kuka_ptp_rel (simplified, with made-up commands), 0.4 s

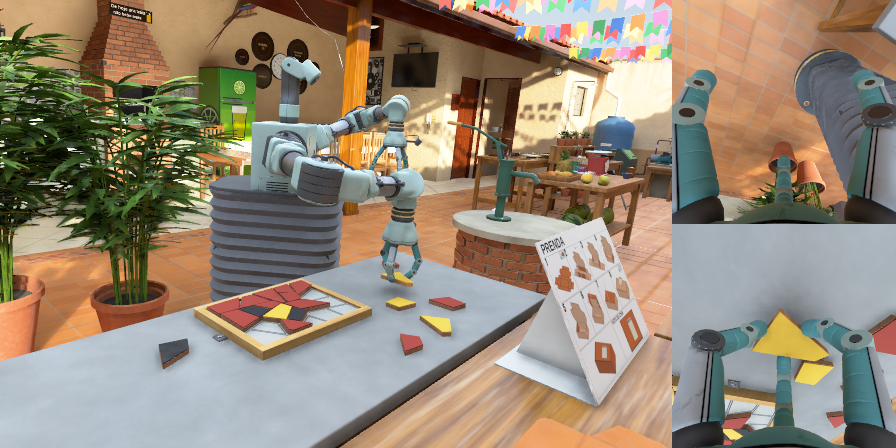R joints 81 71 -88 121 -128 103 -109, 389 -356 47, -1 1 -100, 60 -80 -2, 42, tips 0 -29 146, 26 15 146, -26 14 146. L joints 117 58 -93 119 -111 124 -55, 391 280 253, 0 -1 -100, 26 -97 0, 142, tips 0 82 147, 71 -41 147, -71 -41 147. Torso joints 309. Base. Camera 287 -1550 454, -5 97 -23, 100 7 6

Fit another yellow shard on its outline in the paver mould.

R: PTP_REL {A1 -2.97, A2 15.10, A3 2.51, A4 5.69, A5 5.78, A6 -0.49, A7 18.62}
R: GRIP(27.7)
L: PTP_REL {A1 -0.04, A2 -0.02, A3 -0.05, A4 -0.13, A5 -0.03, A6 -0.03, A7 -0.11}
